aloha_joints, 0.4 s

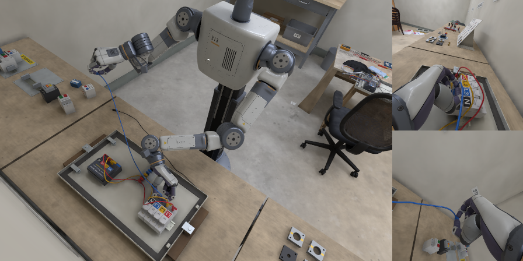R joints 22 34 -12 139 -12 -102 22, 504 -348 323, 36 -49 -79, 85 -19 50, 0, tips 18 36 106, 19 56 108, 7 45 62, -10 43 56, -22 42 51. L joints 44 -1 -55 59 -25 -108 163, 657 143 87, 72 30 -63, 35 -94 -5, 0, tips 19 -40 105, 20 -53 106, 6 -45 63, -10 -43 57, -22 -41 51. Torso joints 806. Base. Camera 938 361 942, -58 -29 -76, -58 80 14
[0.762, -0.014, -0.964, 1.032, -0.443, -1.881, 2.853, 0.00, 0.019, -0.040, 0.105, 0.020, -0.053, 0.106, 0.006, -0.045, 0.063, -0.010, -0.043, 0.057, -0.022, -0.041, 0.051, 0.381, 0.601, -0.215, 2.419, -0.211, -1.773, 0.377, 0.00, 0.018, 0.036, 0.106, 0.019, 0.056, 0.108, 0.007, 0.045, 0.062, -0.010, 0.043, 0.056, -0.022, 0.042, 0.051, 0.806, 0.000, 0.000, 0.000]

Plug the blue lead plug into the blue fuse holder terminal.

[0.761, -0.016, -0.965, 1.027, -0.445, -1.877, 2.857, 0.08, 0.017, -0.031, 0.107, 0.018, -0.062, 0.108, 0.006, -0.043, 0.074, -0.010, -0.041, 0.063, -0.021, -0.039, 0.058, 0.381, 0.600, -0.216, 2.418, -0.211, -1.773, 0.377, 0.00, 0.021, 0.059, 0.090, 0.024, 0.034, 0.091, 0.007, 0.045, 0.062, -0.010, 0.044, 0.056, -0.021, 0.042, 0.050, 0.806, 0.000, 0.000, 0.000]
